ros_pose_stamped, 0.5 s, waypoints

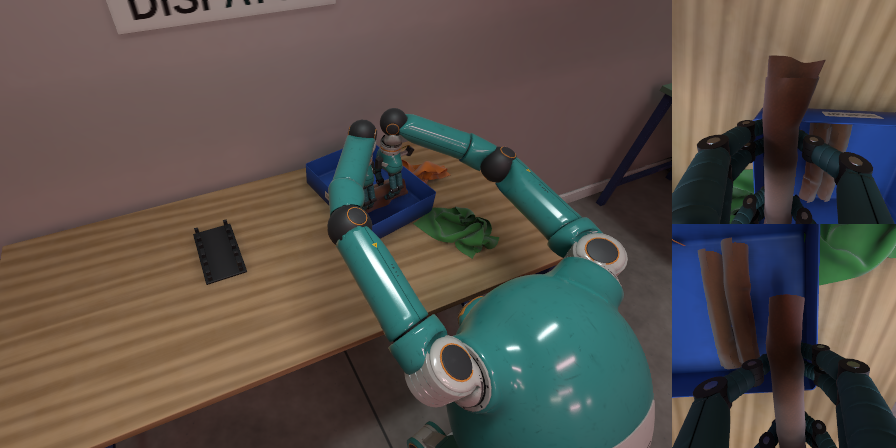R 613 -75 150, 0 -1 -100, -100 -1 0, 22, tips 0 -19 144, 12 19 147, -12 22 147. L 611 26 150, -1 0 -100, 100 2 -1, 19, tips 0 16 144, 12 -20 147, -12 -20 147. Base. Camera -83 573 977, 57 -39 -72, -55 -84 1
right_pose: {position: {x: 0.6127, y: -0.0747, z: 0.1502}, orientation: {x: 0.709, y: -0.705, z: 0.002, w: 0.003}}
right_gripper: {position: 0.0219}
right_thumb: {thumb_x: 0.0000, thumb_y: -0.0186, thumb_z: 0.1442}
right_index: {index_x: 0.0115, index_y: 0.0189, index_z: 0.1469}
right_middle: {middle_x: -0.0115, middle_y: 0.0219, middle_z: 0.1473}
left_pose: {position: {x: 0.6107, y: 0.0264, z: 0.1501}, orientation: {x: -0.702, y: -0.712, z: 0.005, w: 0.003}}
left_gripper: {position: 0.0190}
left_thumb: {thumb_x: 0.0000, thumb_y: 0.0162, thumb_z: 0.1436}
left_index: {index_x: 0.0115, index_y: -0.0199, index_z: 0.1470}
left_middle: {middle_x: -0.0115, middle_y: -0.0200, middle_z: 0.1468}
base: {forward: 0.0000, left: 0.0000, turn_left: 0.000}

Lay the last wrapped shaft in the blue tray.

right_pose: {position: {x: 0.6125, y: -0.0753, z: 0.1514}, orientation: {x: 0.708, y: -0.706, z: 0.002, w: 0.004}}
right_gripper: {position: 0.0074}
right_thumb: {thumb_x: 0.0000, thumb_y: 0.0115, thumb_z: 0.1288}
right_index: {index_x: 0.0115, index_y: -0.0066, index_z: 0.1359}
right_middle: {middle_x: -0.0115, middle_y: -0.0073, middle_z: 0.1349}
left_pose: {position: {x: 0.6105, y: 0.0264, z: 0.1520}, orientation: {x: -0.701, y: -0.713, z: 0.005, w: 0.003}}
left_gripper: {position: 0.0041}
left_thumb: {thumb_x: 0.0000, thumb_y: -0.0117, thumb_z: 0.1287}
left_index: {index_x: 0.0115, index_y: 0.0064, index_z: 0.1352}
left_middle: {middle_x: -0.0115, middle_y: 0.0063, middle_z: 0.1350}
base: {forward: -0.0011, left: -0.0482, turn_left: 0.000}
